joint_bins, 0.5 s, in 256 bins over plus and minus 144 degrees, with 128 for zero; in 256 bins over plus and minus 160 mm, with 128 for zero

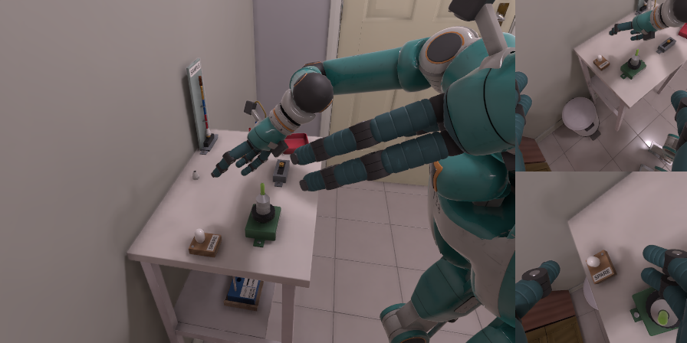R joints 60 60 -38 134 -145 102 26, 503 -230 182, 67 -15 -72, -60 -68 -42, 76, tips 0 -47 146, 12 46 146, -12 46 146. L joints 75 69 -5 134 -81 82 -70, 384 106 424, 44 -66 -61, -87 -48 -10, 126, tips 0 75 145, 12 -74 147, -12 -74 147. Torso joints 451. Base. Camera 518 350 584, -10 -81 -58, -99 15 -4

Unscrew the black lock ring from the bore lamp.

140 134 122 118 162 126 163 155 128 128 128 128 128 128 128 128 128 128 128 128 128 128 128 128 255 128 128 128 128 128 128 128 128 128 128 128 128 128
